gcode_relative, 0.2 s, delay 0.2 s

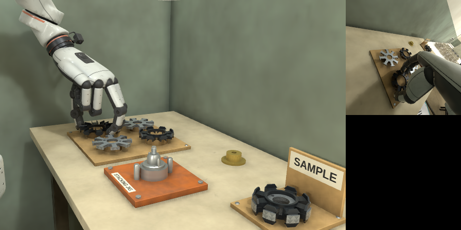R 322 453 36, 0 -1 -100, 83 -55 1, 78, tips 21 16 176, 33 115 178, 9 115 178, -14 58 86, -30 57 77. Camera 374 -414 290, 15 95 -26, 99 -15 2

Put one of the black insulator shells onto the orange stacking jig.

G91 G1 X3.7 Y-9.6 Z20.5 A0.0 B0.0 C-0.5 S63.2
M100 (ring) 0.1 0.6 -2.4
M100 (little) -0.1 0.9 -2.0
